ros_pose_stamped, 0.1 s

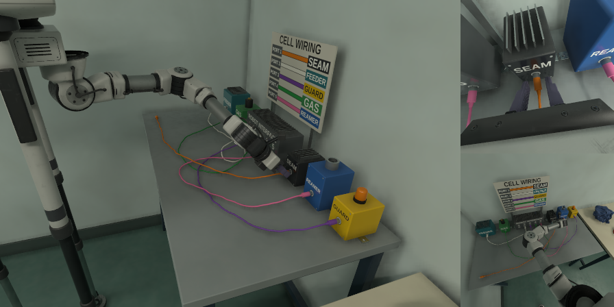R 820 -346 51, 70 -15 -70, -21 -98 0, 32. Base. Camera 190 -971 583, 48 74 -48, 85 -53 3
pose: {position: {x: 0.8202, y: -0.3459, z: 0.0509}, orientation: {x: 0.917, y: -0.098, z: 0.384, w: 0.041}}
gripper: {position: 0.0323}
base: {forward: 0.0000, left: 0.0000, turn_left: 0.000}

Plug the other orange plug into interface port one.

pose: {position: {x: 0.8183, y: -0.3454, z: 0.0554}, orientation: {x: 0.917, y: -0.098, z: 0.384, w: 0.041}}
base: {forward: 0.0001, left: 0.0000, turn_left: 0.000}
